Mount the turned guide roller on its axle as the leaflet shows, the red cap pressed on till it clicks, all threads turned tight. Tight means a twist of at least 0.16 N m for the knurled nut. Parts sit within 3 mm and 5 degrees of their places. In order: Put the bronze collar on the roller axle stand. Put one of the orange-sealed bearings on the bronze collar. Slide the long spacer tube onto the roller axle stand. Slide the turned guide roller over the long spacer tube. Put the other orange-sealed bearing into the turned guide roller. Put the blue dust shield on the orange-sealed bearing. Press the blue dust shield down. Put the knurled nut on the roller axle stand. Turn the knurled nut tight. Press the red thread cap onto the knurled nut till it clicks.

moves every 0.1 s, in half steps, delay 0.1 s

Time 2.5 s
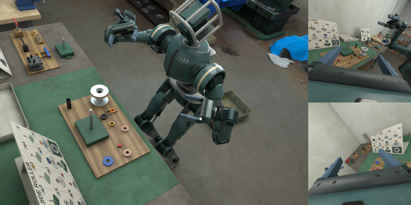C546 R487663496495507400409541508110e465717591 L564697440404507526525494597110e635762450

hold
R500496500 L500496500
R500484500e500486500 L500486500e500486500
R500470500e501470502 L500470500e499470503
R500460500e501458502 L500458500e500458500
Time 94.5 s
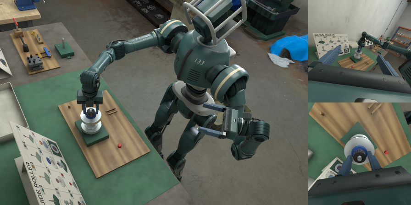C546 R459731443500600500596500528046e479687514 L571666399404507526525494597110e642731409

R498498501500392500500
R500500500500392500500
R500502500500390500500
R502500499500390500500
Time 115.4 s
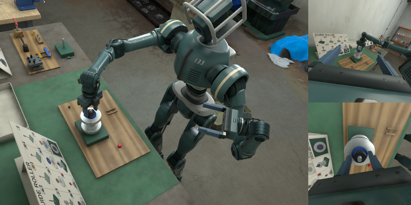C546 R459732443499600500543500590050e478685515 L571666399404507526525494597110e642731409

R500500500500392500500
R500500500500390500500
R500498500500396500500
R500488500500430500500
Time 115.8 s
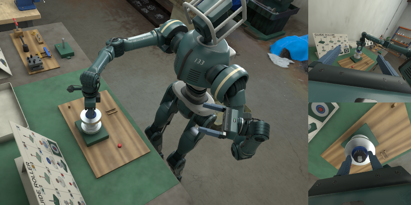C546 R459732443500600500462500593050e478683515 L571666399404507526525494597110e642731409

R500474500500464500500
R500454500500474500500
R504442500500470500500
R515446494498468501500
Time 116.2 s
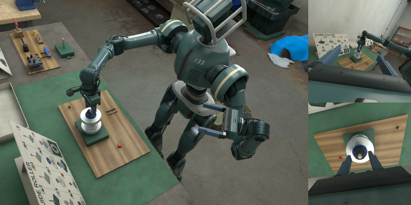C546 R459724443500600500435500576050e478678515 L570666399404507526525494597110e642731409

R530462488497468502488
R551490476490474506500
R569518468484482509500
R577544466483486511500
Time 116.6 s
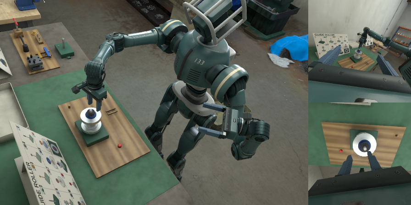C546 R468719439497600494420501560038e477678516 L571666399404507526525494597110e642731409

R576558464481486511500
R567570468481484511500
R560582471481484511500
R554586474481484511500
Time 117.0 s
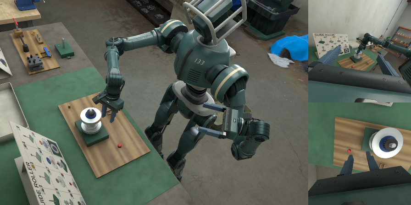C546 R484732431489597479413501550038e478688517 L571666399404507526525494597110e642731409

R553586475481484511500
R547580478483486510500
R544572480484488509500
R532552484487492505500
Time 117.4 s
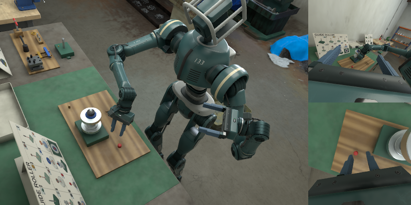C546 R495751426485593465408500540038e481699517 L571666399404507526525494597110e642731409

R519532489492494502500
R509514495
hold
hold
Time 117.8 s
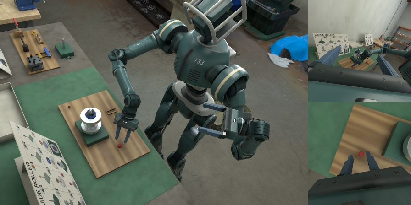C546 R499757424485590460407501536038e482702517 L571666399404507526525494597110e642731409

hold
R498500501
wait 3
R499508498499500503500
R495518496
R493528492
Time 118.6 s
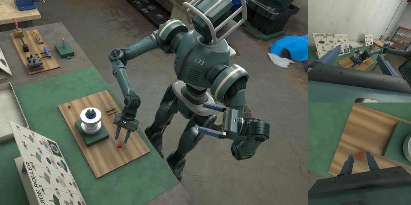C546 R498759424484590460407500536038e483703517 L571666399404507526525494597110e642731409

R492534490
R493534492
R497528495
R499522498
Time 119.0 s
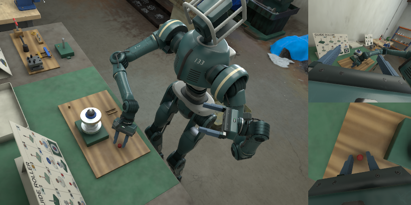C546 R497766422484590460407500537038e485706516 L571666399404507526525494597110e642731409

R500518500
R500510500
hold
hold
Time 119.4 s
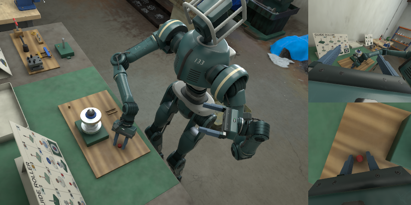C546 R497768422484590460407500536038e485707516 L571666399404507526525494597110e642731409

R500500500500500500462
hold
hold
hold
hold
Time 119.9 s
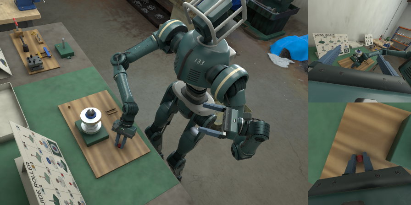C546 R497768422484590460407500536019e485707516 L571666399404507526525494597110e642731409

hold
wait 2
R500486500
R500470500
R498444501
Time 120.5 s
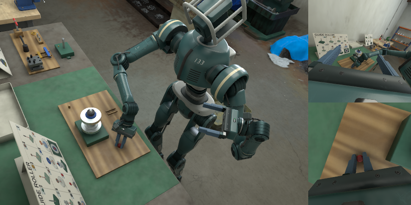C546 R497766422484590459407500536019e485705516 L570666399404507526525494597110e642731409

R496422505
R487406510
R476402515
R464404522500498500500
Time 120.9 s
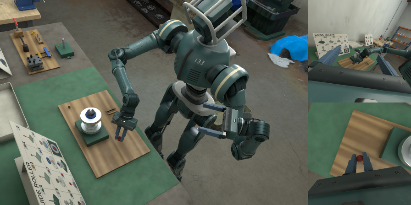C546 R495748424484590459407500536019e480696518 L571666399404507526525494597110e642731409

R453412531
R443420538
R436432542
R426446548
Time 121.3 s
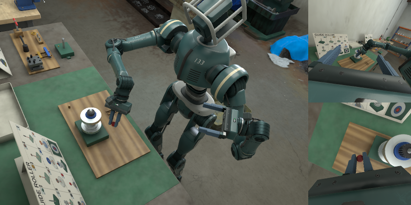C546 R484729431484590459407500536019e475688528 L571666399404507526525494597110e642731409

R421462551
R421476551
R428490547
R446498535
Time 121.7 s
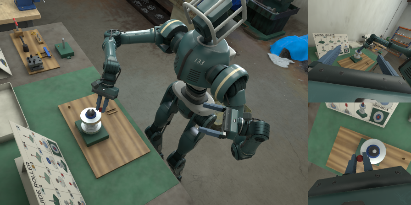C546 R467722442484590459407500536019e472685540 L571666399404507526525494597110e642731409

R467502523
R484502509
R495500503
hold
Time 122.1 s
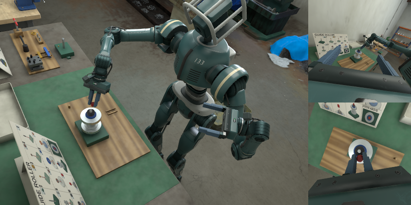C546 R461722446484590459407500536019e472685543 L571666399404507526525494597110e642731409

hold
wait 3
R498502488
R494506476
R493506474
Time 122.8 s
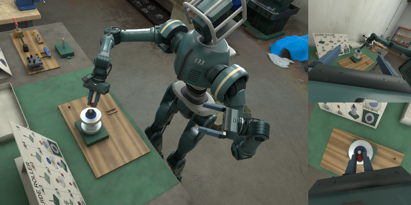C546 R460722444484590459407500536019e472685540 L571666399404507526525494597110e642731409

R494506481
R494508490
R497512495
R499514498
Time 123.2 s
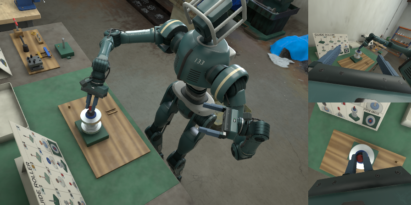C546 R459724441484590459407500536019e472685538 L571666399404507526525494597110e642731409

R500514500
R501516502
R500522500
R499516498
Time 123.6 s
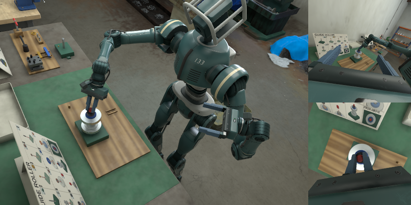C546 R459727441484590459407500536019e473687538 L571666399404507526525494597110e642731409

R500518500
hold
hold
R502508499
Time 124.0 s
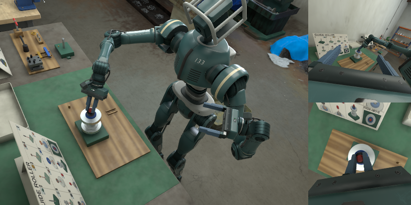C546 R459727441484590459407499536019e473687538 L571666399404507526525494597110e642731409

R502500499
R501496497
R501492497
hold
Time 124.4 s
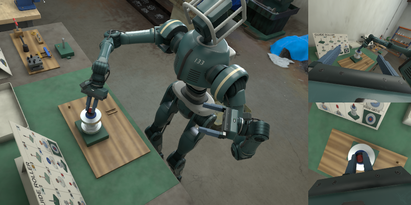C546 R459727441484590460407500536019e473687538 L570666399404507526525494597110e642731409

hold
R501494497
R501496497498500501515
hold
R500498500
hold
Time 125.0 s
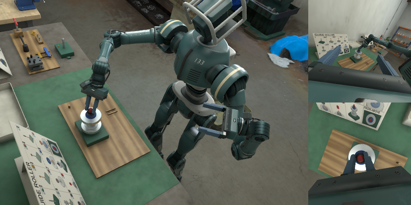C546 R459726441484590459407499536034e473687538 L571666399404507526525494597110e642731409

hold
R502494503
R505482509
R507462517
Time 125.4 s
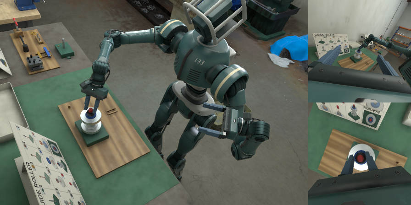C546 R459725441484590459407499536034e472686539 L570666399404507526525494597110e642731409

R510448526500500500526
R515442544
R520444557
R521454559
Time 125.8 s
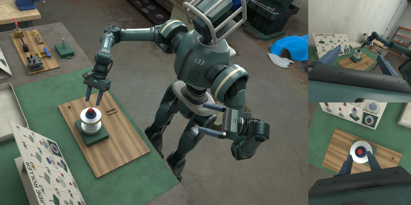C546 R462714449483590459407499536052e471681546 L571666399404507526525494597110e642731409

R520464553
R516476537
R510486522
R503494510
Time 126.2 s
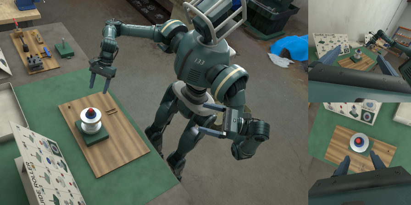C546 R466707459483590459407499536060e472679554 L571666399404507526525494597110e642731409

hold
R500500500
hold
hold
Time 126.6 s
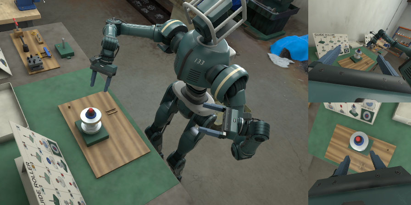C546 R466706460484590459407499536060e472679554 L571666399404507526525494597110e642731409

hold
hold
hold
hold
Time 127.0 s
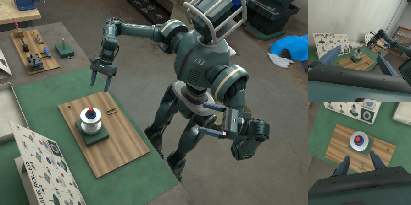C546 R466706460484590459407499536060e472679554 L571666399404507526525494597110e642731409

hold
hold
hold
hold
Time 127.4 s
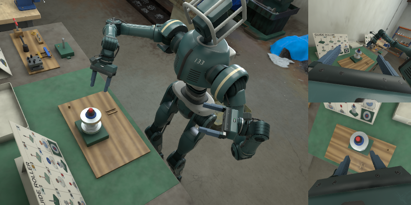C546 R466706460484590459407499536060e472679554 L571666399404507526525494597110e642731409

done
